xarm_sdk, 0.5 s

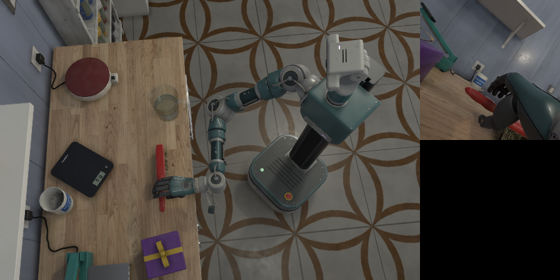R 705 -214 978, 63 -42 -65, 51 -40 76, 53, tips 15 13 124, 21 81 125, 4 81 125, -12 82 122, -28 83 109. Camera 760 137 2388, -23 -26 -94, -74 67 -1
arm.set_servo_cartesian([705.2, -214.4, 977.6, 130.5, -2.1, 54.2])
arm.set_gripper_position(468)
arm.move_thumb(15.1, 13.1, 124.3)
arm.move_index(20.8, 80.7, 125.1)
arm.move_middle(4.2, 81.4, 125.3)
arm.move_ring(-12.2, 81.6, 121.6)
arm.move_little(-27.6, 83.3, 109.3)

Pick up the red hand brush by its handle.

arm.set_servo_cartesian([712.2, -219.4, 969.9, 130.5, -2.1, 54.3])
arm.set_gripper_position(404)
arm.move_thumb(15.2, 18.7, 124.4)
arm.move_index(20.8, 75.5, 125.7)
arm.move_middle(4.3, 75.9, 125.3)
arm.move_ring(-12.1, 76.7, 121.6)
arm.move_little(-27.6, 78.2, 109.3)
